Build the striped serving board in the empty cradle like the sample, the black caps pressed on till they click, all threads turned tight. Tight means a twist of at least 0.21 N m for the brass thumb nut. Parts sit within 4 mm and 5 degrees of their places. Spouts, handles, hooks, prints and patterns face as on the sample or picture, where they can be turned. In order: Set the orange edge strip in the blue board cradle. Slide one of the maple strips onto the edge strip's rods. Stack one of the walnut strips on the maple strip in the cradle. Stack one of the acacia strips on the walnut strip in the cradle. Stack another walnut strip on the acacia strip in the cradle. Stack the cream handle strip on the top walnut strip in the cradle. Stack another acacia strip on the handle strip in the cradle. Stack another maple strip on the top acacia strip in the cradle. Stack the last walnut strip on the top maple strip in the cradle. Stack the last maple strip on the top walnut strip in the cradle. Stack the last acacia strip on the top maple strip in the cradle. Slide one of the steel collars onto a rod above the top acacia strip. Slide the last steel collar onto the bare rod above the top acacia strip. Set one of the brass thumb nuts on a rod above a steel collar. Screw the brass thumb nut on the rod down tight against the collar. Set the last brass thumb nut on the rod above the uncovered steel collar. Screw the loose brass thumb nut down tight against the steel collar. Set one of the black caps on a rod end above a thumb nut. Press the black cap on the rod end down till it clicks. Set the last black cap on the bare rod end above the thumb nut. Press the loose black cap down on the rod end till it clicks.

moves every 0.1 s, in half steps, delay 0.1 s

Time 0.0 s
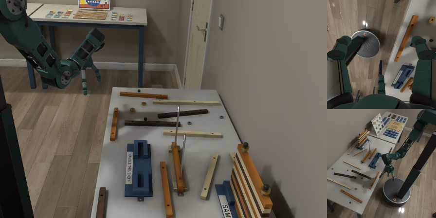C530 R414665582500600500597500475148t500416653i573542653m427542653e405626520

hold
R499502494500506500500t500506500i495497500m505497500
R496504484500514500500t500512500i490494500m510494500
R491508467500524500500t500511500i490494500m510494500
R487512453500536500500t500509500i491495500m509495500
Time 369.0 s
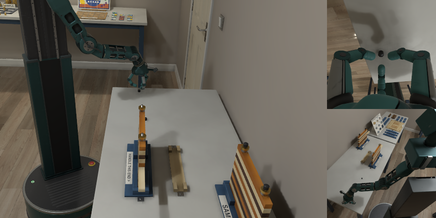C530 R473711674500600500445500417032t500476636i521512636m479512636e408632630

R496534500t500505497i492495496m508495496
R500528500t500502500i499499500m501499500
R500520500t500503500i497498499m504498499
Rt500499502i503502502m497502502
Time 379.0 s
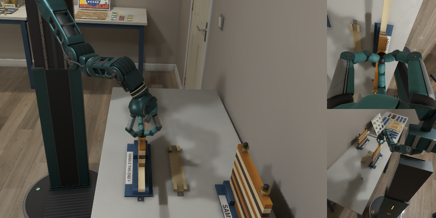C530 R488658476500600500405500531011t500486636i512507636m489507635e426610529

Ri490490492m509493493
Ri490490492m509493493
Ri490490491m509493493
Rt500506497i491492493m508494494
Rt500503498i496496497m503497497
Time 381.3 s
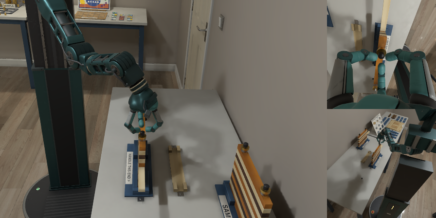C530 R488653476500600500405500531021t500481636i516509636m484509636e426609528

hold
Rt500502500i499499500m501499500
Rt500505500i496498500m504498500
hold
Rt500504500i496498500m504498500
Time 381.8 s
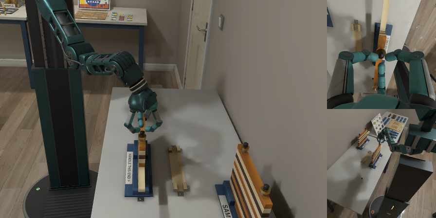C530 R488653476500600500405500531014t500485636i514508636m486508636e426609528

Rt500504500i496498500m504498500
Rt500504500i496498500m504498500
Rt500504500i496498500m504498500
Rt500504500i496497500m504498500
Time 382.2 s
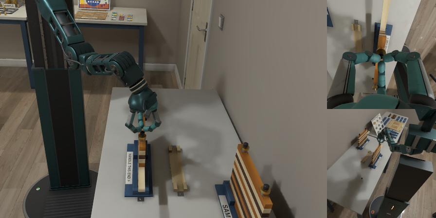C530 R488654476500600500405500531006t500489636i510506637m490506636e426609528

Rt500504500i496497500m504498500
Rt500504500i496497500m504498500
Rt500501499i498499498m502499499
Rt500503498i496498497m504498497
R500502500i496497497
hold
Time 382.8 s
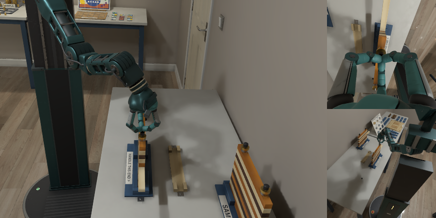C530 R488654476500600500405500531000t500492637i507504637m492504637e426609528

R500504500
R500506500
R500508500i496498497
R500510500
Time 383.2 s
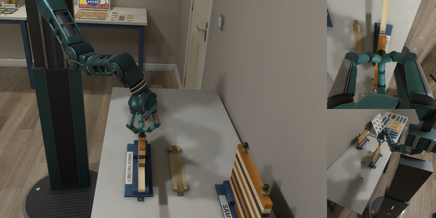C530 R488655476500600500405500531000t500492637i507504637m492504637e426609528

R500512500
R498516500
R500520500t500507496i490494493m510494493
R500524500t500513491i483490485m517490485
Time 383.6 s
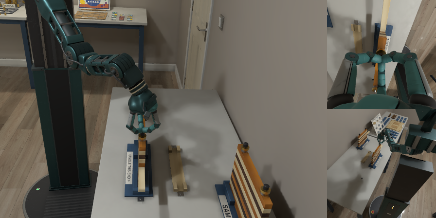C530 R488655476501600499405501531000t500492636i507504637m492504636e426609528

R500528502t500517486i478487478m522487478
R498528502i479488479m521488480
R498530502t500515488i479488480
hold
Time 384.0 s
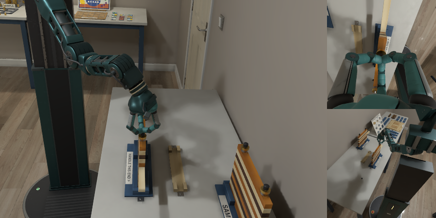C530 R488656475502600499405502531000t500494635i506503635m494504635e426609528

hold
R498510502
R498492502t500510492i484491486m515491486
R501472508t500497498i498499495m502499496
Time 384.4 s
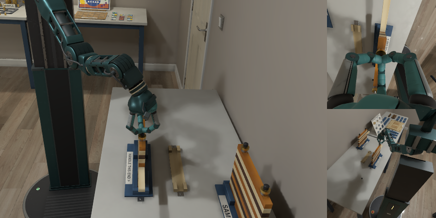C530 R488655476501600500405501531000t500494635i506503636m494504635e426610528

R498454518500496500500t500486502i511506500m489506500
R491460547500492500500t500484503i514508501m486508501
R485474574500488500500t500487502m488507503
R482488596500484500500
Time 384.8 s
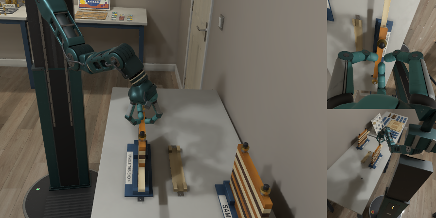C530 R487648483500600500404500527021t500480637i516509636m484509635e426612530

R482500614500480502500
R480508623500478502500
R481512625500476500500
R483520626502476500500
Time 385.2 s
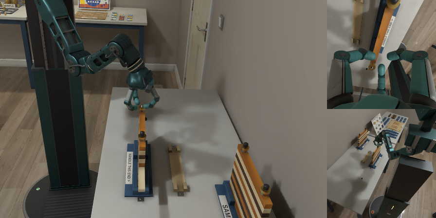C530 R483648508501600499401501512029t500477636i520511636m481511637e421623543

R485528624502476502500
R490538620502476502500
R496548617502474502500
R499558613502474502500
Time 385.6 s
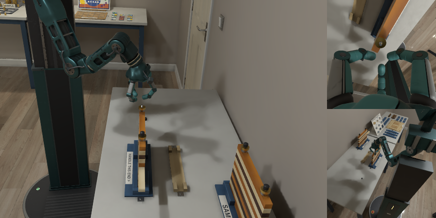C530 R480655535500600499400500493029t500477636i520511636m481511637e414632558

R503564610502474502500
R507568604502476500500
R506574602502476500500
R508578600502474500500
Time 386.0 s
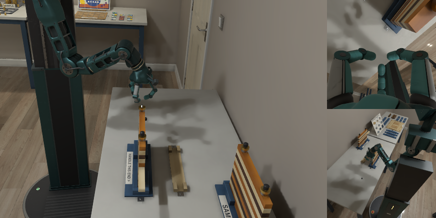C530 R481672562499600500404499472029t500477636i520511636m481511637e405637571

R510578597502474500500
R512580595502474500500
R514582593504476500500
R513582585504478500500
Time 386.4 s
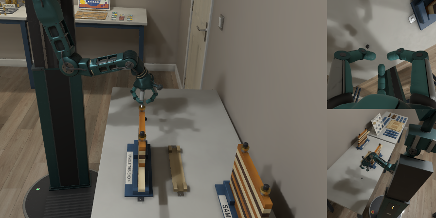C530 R484687580498600500411498455029t500477636i520511636m481511637e403638575

R509578573502482498500
R507570552502486498500
R505562532502492498500
R504546516
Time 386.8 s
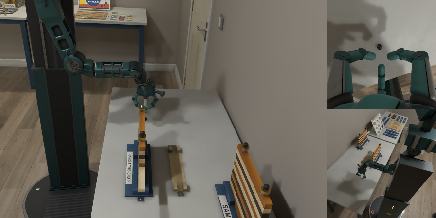C530 R485704595498600501417499444029t500477636i520511636m481511637e406637579

R500530504
R500514500
R500504498500500500500
hold
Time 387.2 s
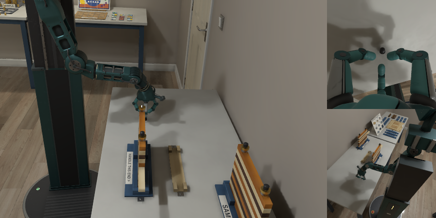C530 R486710596499600501417499444029t500477636i520511636m481511637e408636579

hold
R502514496500498498500
R503528494
R504532496500500498500
R502528498
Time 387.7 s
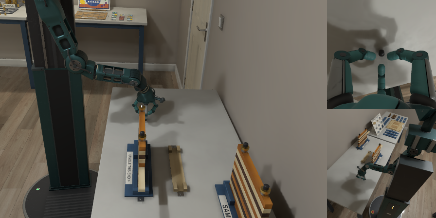C530 R486713595499600501418500443029t500477636i520511636m481511637e409636579

R500524500
R500518500
R500510500
hold
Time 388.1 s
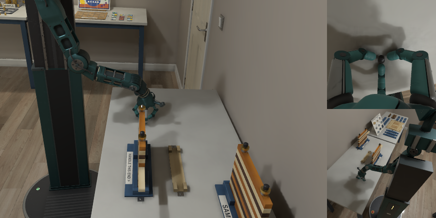C530 R486718595500600501417500444029t500477636i520511636m480511636e411635579

hold
Rt500504500i498499500m502499500
Rt500506500i496498500m504498500
hold
Rt500504500i496498500m504498500
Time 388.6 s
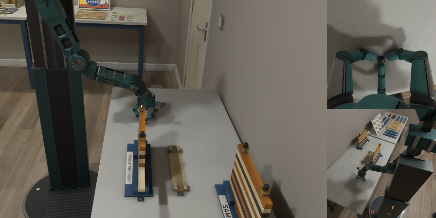C530 R486718595500600501417500444023t500481636i517510636m483510636e411635579

Rt500503501i496498501m504498501
Rt500503501i496498501m504498501
Rt500503500i496498500m504498500
Rt500504500i498499500m505497500
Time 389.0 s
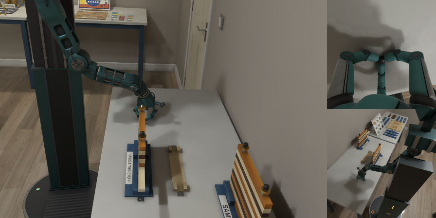C530 R486718595500600501417501444014t500485637i513508637m487508637e411635579

Rt500501498i498499498m502499498
Rt500502497i495497496m504497496
R498502498t500504496i493496494m506496494
R500488500i494496496m506497496
R500470498t500504498
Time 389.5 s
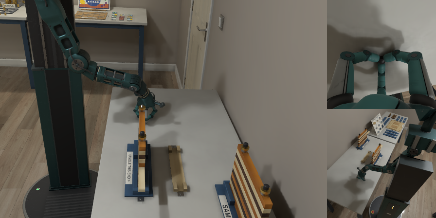C530 R486718595500600501418500443012t500486635i512507635m488507635e411635579

R499446490498502500500
R500426476498506500500
R501414452500512500500
R499408432500518500500
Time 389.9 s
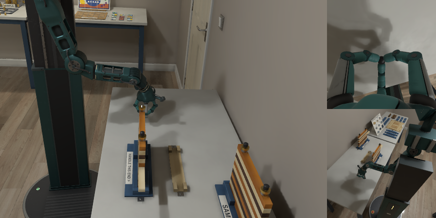C530 R486705591500600500416500446011t500486635i512507635m488507635e405637577

R500406420500522500500
R499408416500522502500
R499410412500522502500
R499412412498524502500
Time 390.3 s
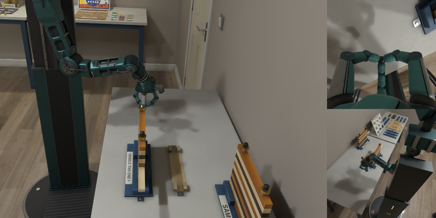C530 R486687576501600501409501458011t500486635i512507635m488507635e404638574

R499412410498524502500
R501412409498524500500
R501416407500524500500
R501418407500524502500
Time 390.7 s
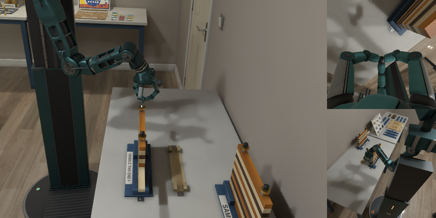C530 R485667556501600500403501476011t500486635i512507635m488507635e409636568

R501424411498522502500
R502432417498520500500
R501448430500516500500
R500466442500514502500
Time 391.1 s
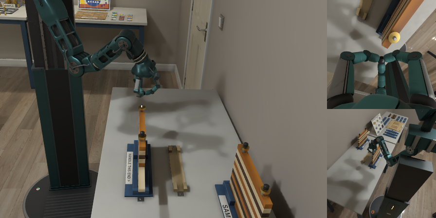C530 R485650536501600500400501493011t500486635i512507635m488507635e418630559

R500490458498510502500
R501512472498506500500
R500524484
R498526496500502500500
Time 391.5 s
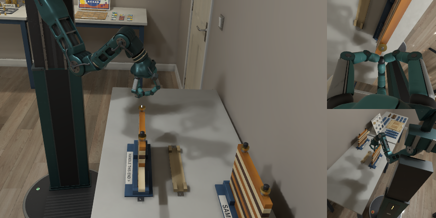C530 R485648526500600500400500501011t500486635i512507635m488507635e420628553

R498516502
hold
hold
hold
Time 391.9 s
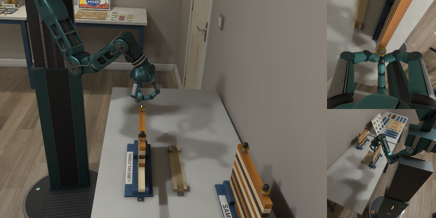C530 R485651526500600500400500502011t500486635i512507635m488507635e419628554

R500502500t500506496i491494494m508495494
R500506500t500507495i490493492m510494493
R500510500i490493492
R500512500t500507496i490493492
R500512500i490493492
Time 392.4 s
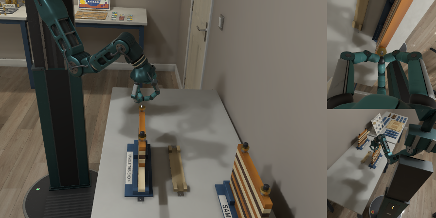C530 R485652526500600500400500502011t500486635i512507635m488507635e418629555

R500512500i490493492
R500512500
R500510500
R500510500
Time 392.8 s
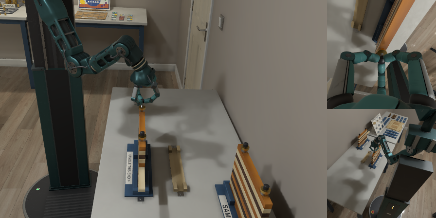C530 R485655526500600500400500502011t500486635i512507635m488507635e417630555

R500510500
R500510500
R500510500
R500510500
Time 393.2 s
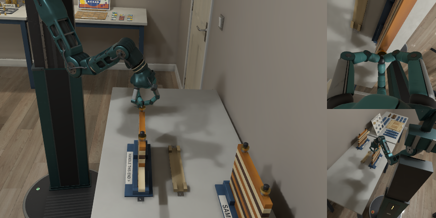C530 R485657526500600500400500502011t500486635i512507635m488507635e417630555

R498512500
hold
hold
hold
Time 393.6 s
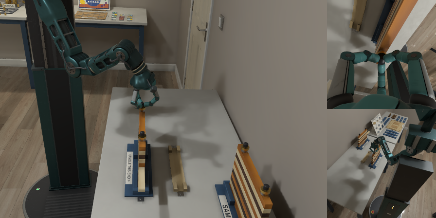C530 R485659526500600500400500501010t500487635i512507635m489506635e416630556

hold
hold
Rt500505498i493495496m507496496
Rt500501499i498498499m502499499
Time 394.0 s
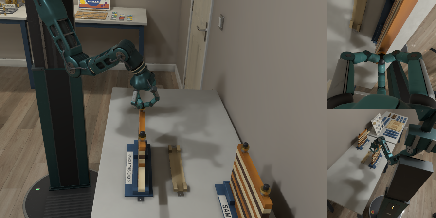C530 R485659526500600500400500502010t500487635i512507635m489506635e416630556

Rt500499500i501500500m499500500
Rt500499499
Rt500498499i501501499m499501499
Rt500498499i502501499m498501499
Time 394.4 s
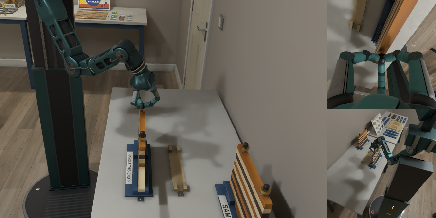C530 R485659526500600500400500502014t500485635i513508635m487507636e416630556

Rt500498500
hold
Rt500499501i501500501m498501501
R500498500t500498501i501501501
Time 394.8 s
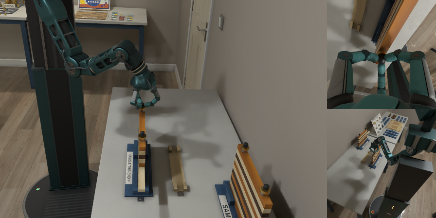C530 R485659526500600500400500502018t500483635i515509635m486508635e416630556

R500494500
R500486500t500499501i501501501m499501501
R500480500
R500478500
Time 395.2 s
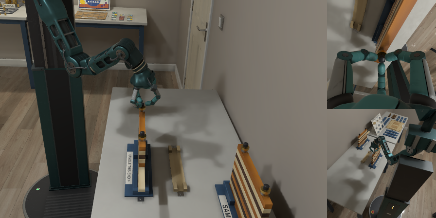C530 R485657526500600500400500502021t500481636i516509636m484509636e417630555

R500480500
R500488500
hold
hold
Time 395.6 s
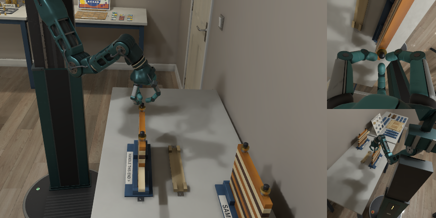C530 R485653526500600500400500502021t500481636i516509636m484509636e418629555

Rt500504500i498499500m503499500
Rt500505500i496498500m504498500
Rt500505500m504498500
Rt500504500i496498500m504498500
Rt500504500i496498500m504498500
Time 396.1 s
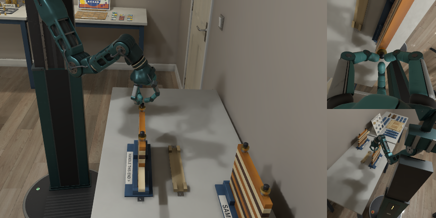C530 R485653526500600500400500502013t500486636i513508636m487507636e418629555

Rt500504500i496498500m504498500
Rt500504500i496498500m504498500
Rt500505500i496498500m504498500
Rt500505500i496498500m504498500
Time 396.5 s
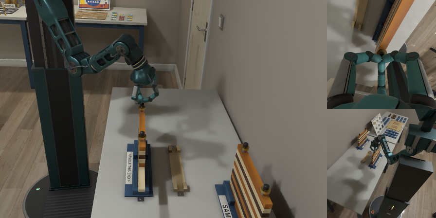C530 R485653526500600500400500502003t500491636i509505636m492505636e418629555

Ri496498500m504497500
Rt500502498i498499498m503499498
Rt500504497i496498497m505497496
R498502498m505497496
R500504498
R500504500
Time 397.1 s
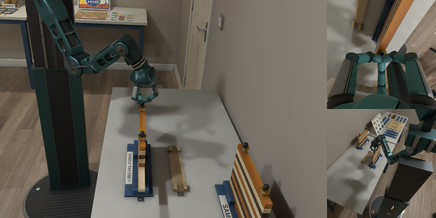C530 R485654526500600500400500502000t500493637i507504637m492504638e418629555

R500506500
R500508500
R500510500
R498514500t500507495i492495494m509495493
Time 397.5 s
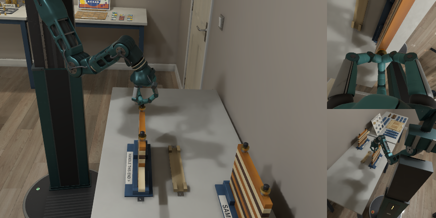C530 R485655526500600500400500502000t500493637i507504637m492504637e418629555

R498518500t500513490i485491486m517490485
R500522500t500518485i479488478m523487477
R500522500t500517487i479488480m521488479
R498526500m521488480
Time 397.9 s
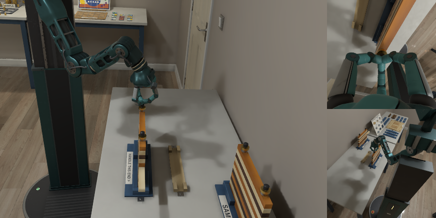C530 R485655526501600499400501502000t500494635i506504635m494504635e417630555

R498528500
R498530500
hold
hold
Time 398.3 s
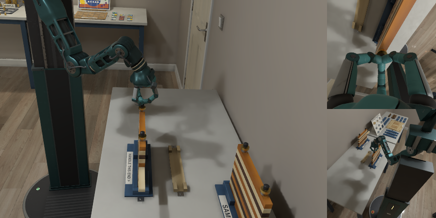C530 R485656526502600499400502501000t500494635i506504635m494504635e417630555

hold
R498526500
R498512500t500512492i484491486m517490486
R498494500t500494503i501500500m500500499
R498472502t500474508i520512508m480512508
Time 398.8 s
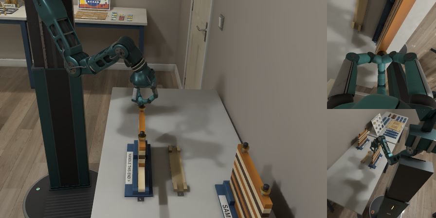C530 R485655526500600500400500502000t500493636i506504635m494504636e417630555

R493450507t500473508i527516509m473516509
R476452523t500476506
R461466536t500488502
R447478550
